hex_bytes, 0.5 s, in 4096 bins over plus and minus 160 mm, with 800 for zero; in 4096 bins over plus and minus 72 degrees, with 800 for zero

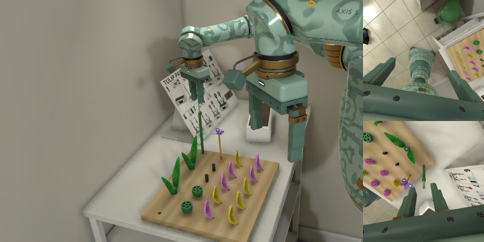R 1 557 1212, 2 100 0, -56 1 83, 30. L 127 346 563, 0 100 0, -34 0 94, 110. Base. Camera 817, -5 47 88, 100 10 0

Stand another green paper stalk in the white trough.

7F8808917800800800BA6800800800800800800000800800800
